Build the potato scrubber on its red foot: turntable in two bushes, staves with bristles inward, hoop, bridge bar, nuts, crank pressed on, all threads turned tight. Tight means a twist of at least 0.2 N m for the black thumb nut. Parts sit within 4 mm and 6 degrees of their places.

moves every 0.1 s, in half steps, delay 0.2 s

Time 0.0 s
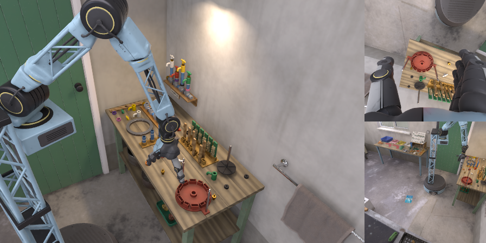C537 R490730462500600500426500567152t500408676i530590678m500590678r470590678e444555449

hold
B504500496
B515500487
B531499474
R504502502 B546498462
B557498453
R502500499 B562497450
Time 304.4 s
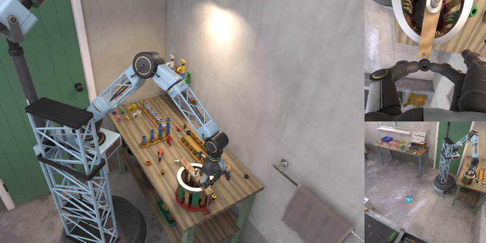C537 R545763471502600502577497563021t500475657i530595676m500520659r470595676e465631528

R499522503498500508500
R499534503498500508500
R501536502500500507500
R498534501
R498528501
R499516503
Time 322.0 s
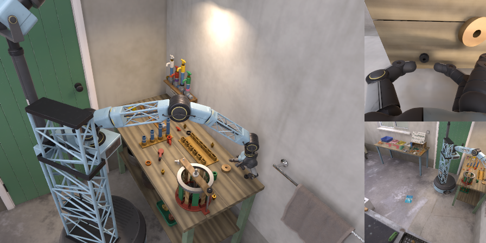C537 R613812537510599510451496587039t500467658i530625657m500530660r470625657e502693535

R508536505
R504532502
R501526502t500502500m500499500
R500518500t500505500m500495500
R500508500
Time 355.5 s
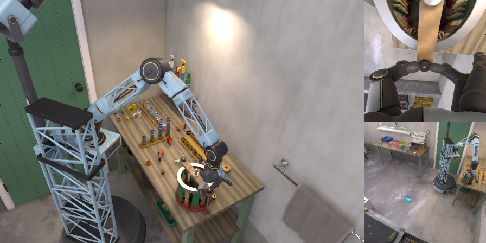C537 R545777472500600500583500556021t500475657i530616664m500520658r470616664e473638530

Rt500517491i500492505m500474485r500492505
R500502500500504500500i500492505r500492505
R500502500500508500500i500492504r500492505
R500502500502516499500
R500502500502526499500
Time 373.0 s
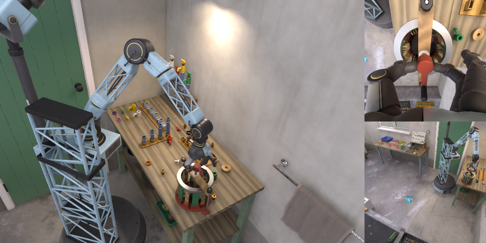C537 R529763498500600507585496552032t500471657i530594676m500526659r470595676e453622545

R500510500
R500512500
R500512500
R500498500
hold
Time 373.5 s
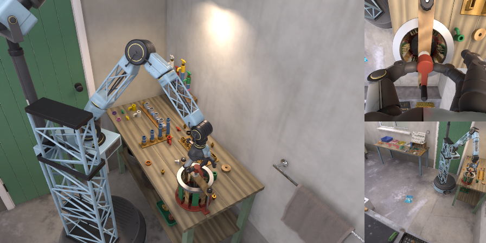C537 R529765498500600507585496552032t500471657i530594676m500526659r470595676e454623544

hold
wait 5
R498498501
hold
hold
hold
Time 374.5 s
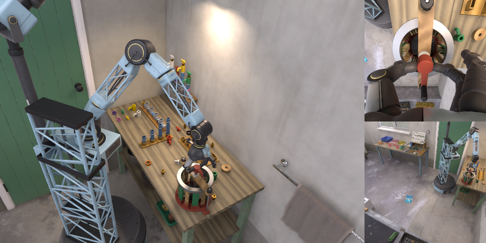C537 R529765498500600507585496552032t500471657i530594676m500526659r470595676e454623544

R500500500
R500504500
R500508500
R500510500
R499510498
R499510498
R500512500
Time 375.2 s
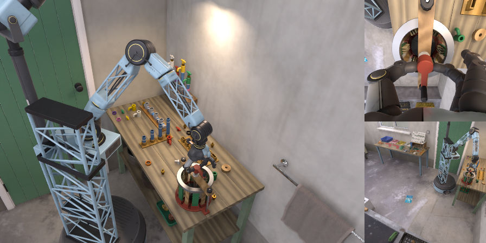C537 R529766498500600507585496552032t500471657i530594676m500526659r470595676e455623544

hold
hold
hold
hold
R501504497t500516493m500474487
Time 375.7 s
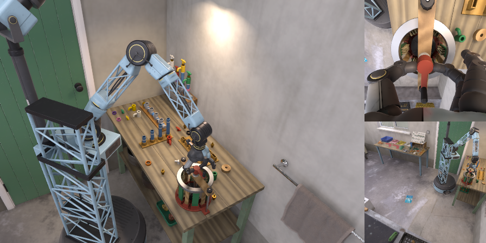C537 R529768499500600507585496552032t500471657i530594676m500526659r470595676e455624544

R501508497t500517492m500472485
R501510497t500518492m500471485
R502514499
R502518499
R502522499
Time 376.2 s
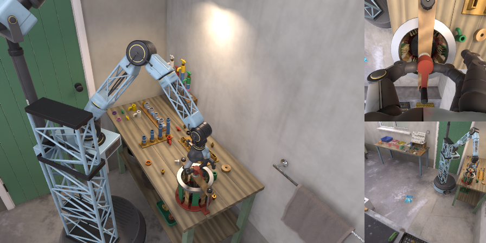C537 R528768499501600506585496552032t500471656i530594676m500526659r470595676e456624544

R502526499
R502528499
R500532500
R500534500
R502538499
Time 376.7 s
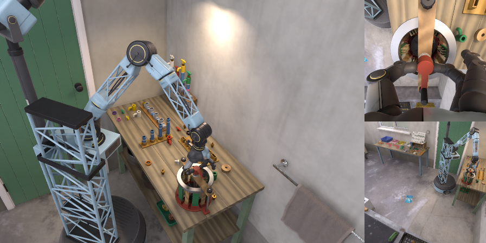C537 R528769499501600506585496552032t500471655i530594676m500526657r470595676e456624544

R502542499m500471489
R502500499
hold
hold
R499508498500500500500
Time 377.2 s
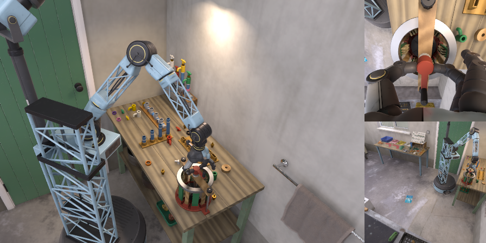C537 R529769499500600506585496552032t500470656i530594676m500526658r470595676e456624544

R502508499m500472486
hold
R500500500
hold
hold
hold
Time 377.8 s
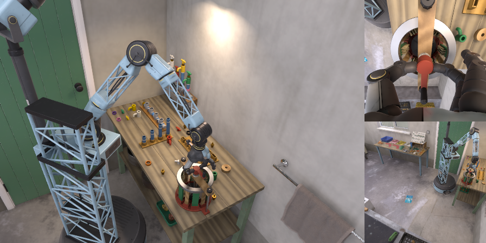C537 R529769499500600506585497552032t500471657i530594676m500526658r470595676e456624544

R500500500
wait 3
Rt500514494m500478490
Rt500505498m500492497
Rt500499500m500499500
Rm500499500
Rt500499500m500499500
Rt500499500m500500499
Rt500497500i500504498m500503500r500504498
Rt500496500m500504500
Rt500496500m500504500
Rt500498500i500506497r500506497
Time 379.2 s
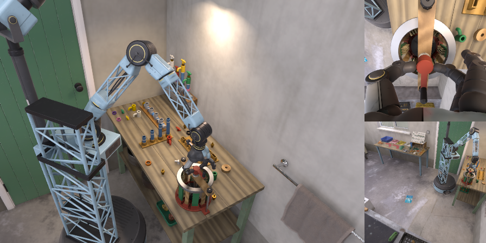C537 R529769499500600506585496552038t500467657i530596675m500529659r470597675e456624544

Ri500513493m500501501r500514492
Rt500501501i500520488r500516490
Rr500516490
Ri500511492m500500501r500512491
Ri500508494r500509493
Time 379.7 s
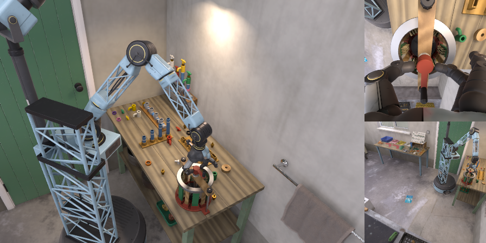C537 R529769499500600506585496552044t500465657i530613666m500532660r470612667e456624544

Ri500507495
R500490500t500497501m500503501r500505496
R499474498t500494506m500506506r500505496
R499448498t500490511m500510511
R500424500t500491512m500508511
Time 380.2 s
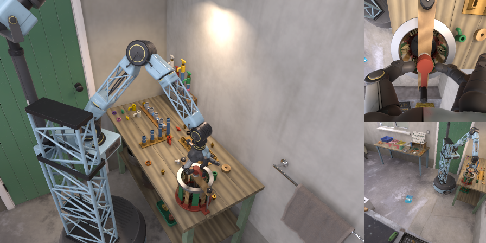C537 R529767499500600506585496552045t500464658i530625657m500533661r470622659e455624544

R502406499m500505507
R502402499t500496505r500502498
R502414499t500499501
R500434500501500502500t500499500
R500460500t500502498
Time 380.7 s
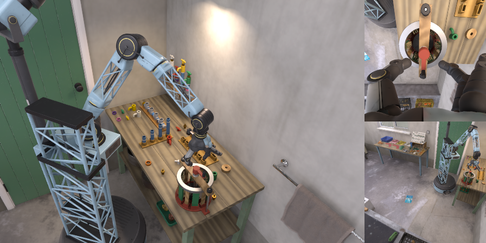C537 R529747498501600506585496552067t500453673i530625657m500544673r470623659e445617544

R499482498r500503497
R500494500t500502499
hold
hold
hold
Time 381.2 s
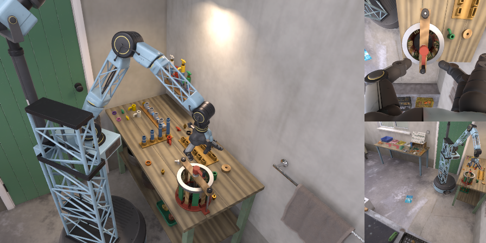C537 R529740498500600507585496552066t500454671i530625657m500544673r470622659e440614543

hold
hold
hold
hold
hold
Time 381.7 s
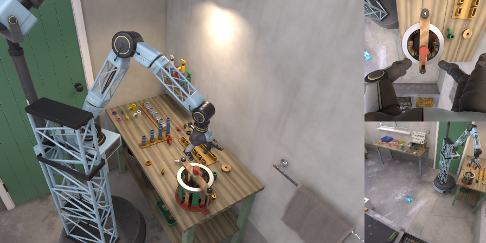C537 R529740498500600507585497552066t500454671i530625657m500544673r470622659e441614543

hold
hold
hold
hold
hold
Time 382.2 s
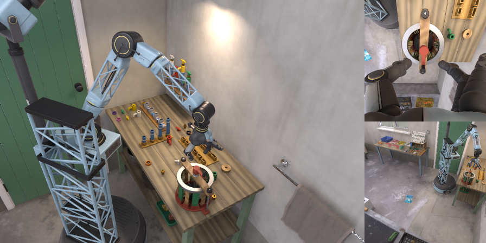C537 R529740498500600507585497552066t500454671i530625657m500544673r470622659e441614543

done
